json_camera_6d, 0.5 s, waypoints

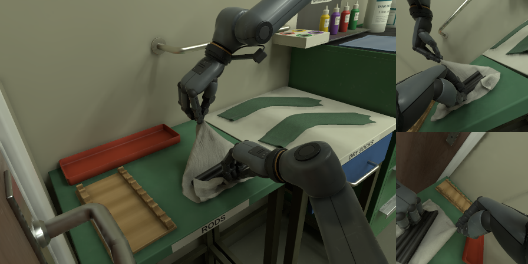R 3 -37 655, -2 82 58, -82 32 -47, 0, tips 15 43 123, 24 50 125, 6 48 125, -13 48 121. L 98 97 649, -25 61 75, 60 71 -38, 0, tips 16 -43 123, 24 -53 125, 6 -51 125, -13 -51 121. Camera 425, -7 -88 -48
{"right": {"position": [0.003, -0.037, 0.655], "rotation": [0.571, 0.482, -0.665, -0.821, 0.319, -0.473], "gripper": 0.000, "thumb": [0.015, 0.043, 0.123], "index": [0.024, 0.050, 0.125], "middle": [0.006, 0.048, 0.125], "ring": [-0.013, 0.048, 0.121]}, "left": {"position": [0.098, 0.097, 0.649], "rotation": [0.762, -0.350, 0.545, 0.596, 0.708, -0.378], "gripper": 0.000, "thumb": [0.016, -0.043, 0.123], "index": [0.024, -0.053, 0.125], "middle": [0.006, -0.051, 0.125], "ring": [-0.013, -0.051, 0.121]}}

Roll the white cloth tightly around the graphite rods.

{"right": {"position": [0.004, -0.031, 0.656], "rotation": [0.571, 0.482, -0.665, -0.821, 0.319, -0.473], "gripper": 0.000, "thumb": [0.023, 0.077, 0.104], "index": [0.022, 0.027, 0.113], "middle": [0.006, 0.037, 0.119], "ring": [-0.013, 0.047, 0.121]}, "left": {"position": [0.091, 0.095, 0.655], "rotation": [0.761, -0.351, 0.545, 0.597, 0.707, -0.378], "gripper": 0.000, "thumb": [0.022, -0.077, 0.105], "index": [0.022, -0.032, 0.115], "middle": [0.006, -0.040, 0.119], "ring": [-0.013, -0.047, 0.121]}}
